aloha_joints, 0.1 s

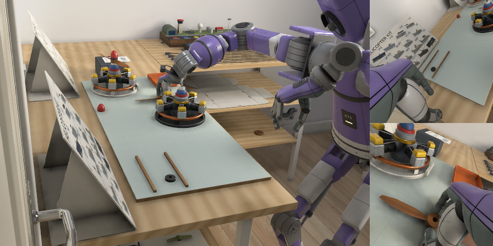R joints 132 102 -112 106 46 -84 123, 353 -623 8, 21 -6 -98, -30 -96 0, 15, tips 17 25 106, 17 67 108, 6 43 74, -10 41 66. L joints 150 51 -95 121 99 -60 23, 462 70 214, 0 0 -100, -65 76 0, 18, tips 15 -25 125, 15 -70 126, 6 -44 74, -10 -40 66. Torso joints 313. Base. Camera 1300 679 675, -58 -70 -43, -79 62 6
[2.624, 0.897, -1.659, 2.107, 1.721, -1.055, 0.405, 0.18, 0.015, -0.025, 0.125, 0.015, -0.070, 0.126, 0.006, -0.044, 0.074, -0.010, -0.040, 0.066, 2.304, 1.784, -1.951, 1.856, 0.801, -1.465, 2.148, 0.16, 0.017, 0.025, 0.106, 0.017, 0.067, 0.108, 0.006, 0.043, 0.074, -0.010, 0.041, 0.066, 0.313, 0.000, 0.000, 0.000]

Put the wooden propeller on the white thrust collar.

[2.624, 0.896, -1.659, 2.107, 1.720, -1.055, 0.405, 0.18, 0.015, -0.025, 0.125, 0.015, -0.070, 0.126, 0.006, -0.043, 0.074, -0.010, -0.040, 0.065, 2.302, 1.783, -1.953, 1.856, 0.800, -1.464, 2.149, 0.13, 0.017, 0.028, 0.106, 0.017, 0.067, 0.109, 0.006, 0.043, 0.074, -0.010, 0.041, 0.066, 0.312, 0.000, 0.000, 0.000]
